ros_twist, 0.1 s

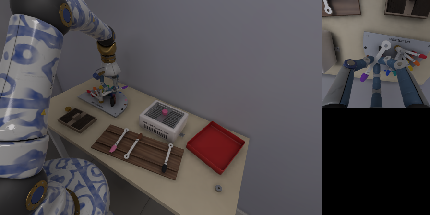R 462 352 871, 0 -1 -100, 9 100 -1, 10, tips 0 -14 147, 10 7 146, -10 7 146. Base. Camera 150 -260 1323, 57 52 -64, 72 -69 9

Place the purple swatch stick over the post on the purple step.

twist: {linear: {x: 0.031, y: 0.190, z: -0.007}, angular: {x: 0.00, y: 0.04, z: -0.25}}
gripper: {position: 0.000}
thumb: {thumb_x: 0.000, thumb_y: 0.000, thumb_z: 0.000}
index: {index_x: 0.000, index_y: 0.000, index_z: 0.000}
middle: {middle_x: 0.000, middle_y: 0.000, middle_z: 0.000}
cmd_vel: {linear: {x: 0.000, y: 0.000}, angular: {z: 0.00}}
